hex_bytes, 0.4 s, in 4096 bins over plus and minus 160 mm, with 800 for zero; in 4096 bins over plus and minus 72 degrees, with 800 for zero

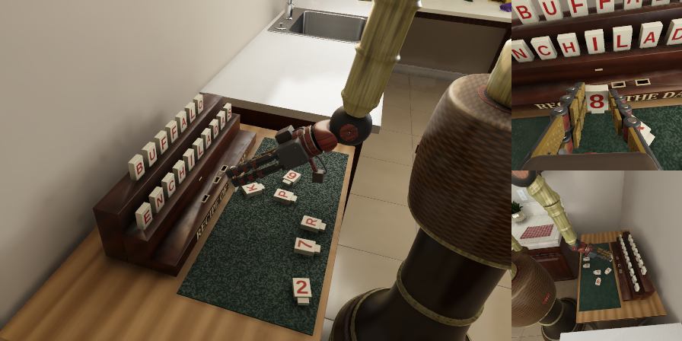R -8 534 711, -77 60 20, 31 8 95, 33. Camera 645, 3 60 80, 100 -5 0

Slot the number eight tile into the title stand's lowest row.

8C7674A467DC98F79BCFE
